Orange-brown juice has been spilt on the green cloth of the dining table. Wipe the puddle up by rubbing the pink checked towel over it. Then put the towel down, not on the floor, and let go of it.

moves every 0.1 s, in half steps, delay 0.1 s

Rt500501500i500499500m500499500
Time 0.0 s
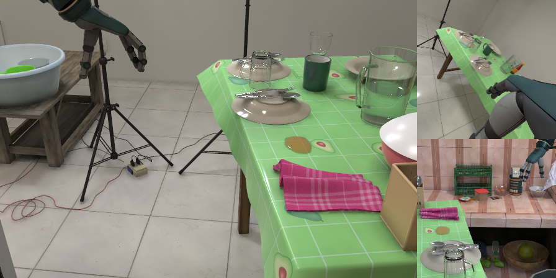C529 R451578466500600501588500547096t515488623i521606624m504606625e464447468

R514500495503506500500t500512501i500488501m500488500
R534500490504516501500t500511501i500486501
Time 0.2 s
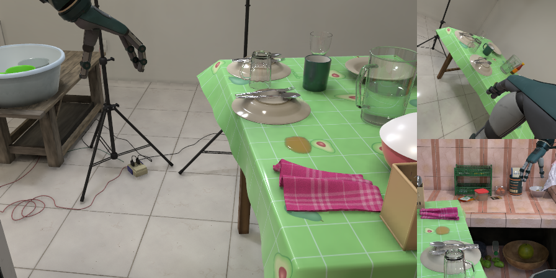C529 R451578465500600501589500547096t515489623i521604625m504605625e464447468

R559500483507524500500t500514501i500487500m500488500
R578500478510530500500t500505501i500498500m500499500
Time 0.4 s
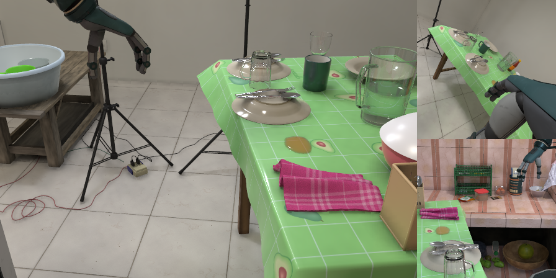C529 R456578464500600503592499540081t515498624i521593625m504596625e466447466

R588502475511534498500t500516501i500492501m500495500
R589502473511532498500t500504500i500496500m500498500
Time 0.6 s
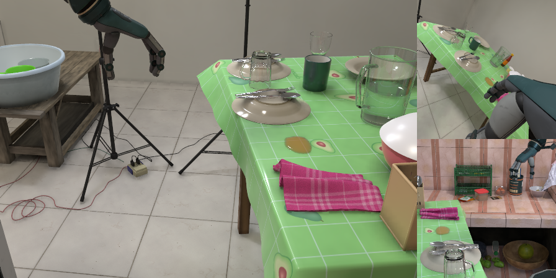C529 R465578462500600507596498529075t515503625i521591625m504594625e467445460

R589500473511530498500t501515499i500488500m500494500
R589500473511530498500t500495499i500502499m500499500
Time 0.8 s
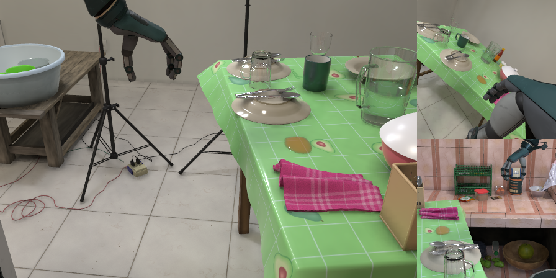C529 R474578460502599511598496517064t515510625i521586626m504591625e469443455

R590502471511528495500i500504500m500498500
R590502471511526495500
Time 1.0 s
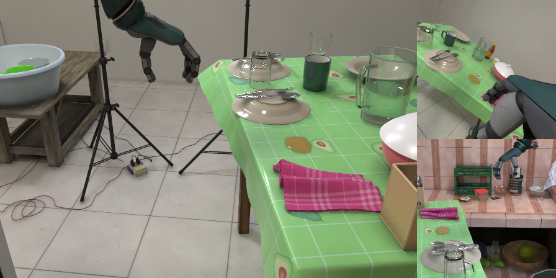C529 R484579458504599515600495506061t515511625i521584625m504589625e470442450

R587500472511524495500
R589500473511524495500t500499500
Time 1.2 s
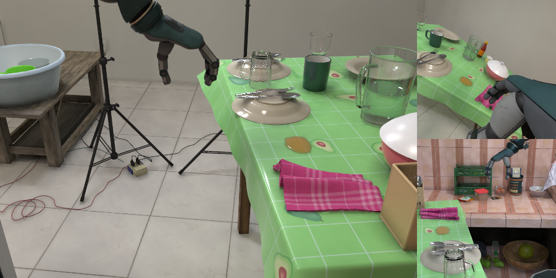C529 R493579455507598518600494497067t515506624i521588626m504589625e471442446

R587502472511522495500
R587502472511522495500
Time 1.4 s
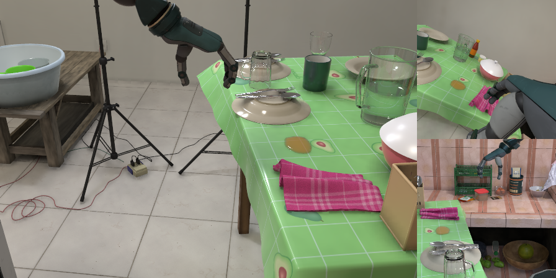C529 R503579453510597522599493488068t515505624i521588626m504589625e472442442

R587502472511520495500
R589502473511520495500
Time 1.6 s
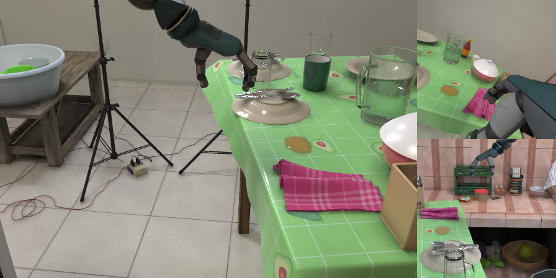C529 R512579450513596525598492480068t515505624i521588626m504589625e472443439

R589502473511520495500
R586502473511518495500
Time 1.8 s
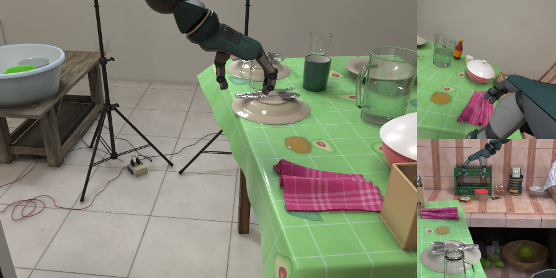C529 R522579448516595528596492473068t515505624i521588626m504589625e473445437

R587502472511518495500
R587502472512518494500
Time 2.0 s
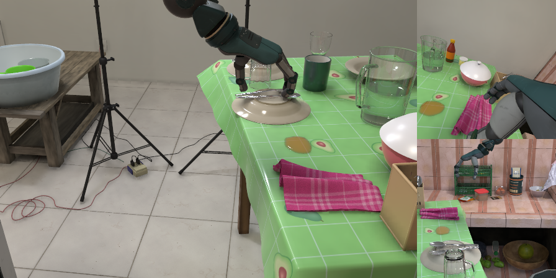C529 R531580445519593531594492466068t515505624i521588626m504589625e474447435

R586502473512518494500
R586504473512516494500
